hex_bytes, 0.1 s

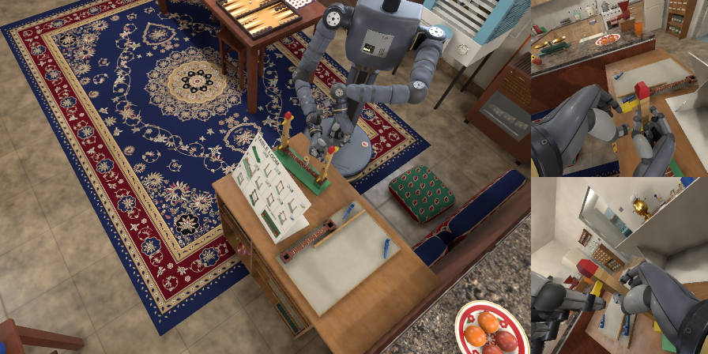R 335 1266 834, 66 6 -75, -75 -1 -66, 0, tips 17 45 121, 16 75 126, 6 45 63, -10 43 56, -22 42 51. L 359 1216 879, -27 92 -29, -67 4 74, 12, tips 15 -28 124, 15 -67 125, 7 -43 74, -10 -40 66, -21 -39 59. Base. Camera 1499, 4 87 50, 100 -4 0

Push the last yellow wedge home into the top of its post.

80080B802800800800FFF80080080080080080080080080080080080080080080085B7E381E800800800E10800800800800800800800800800800800800800800800800800800
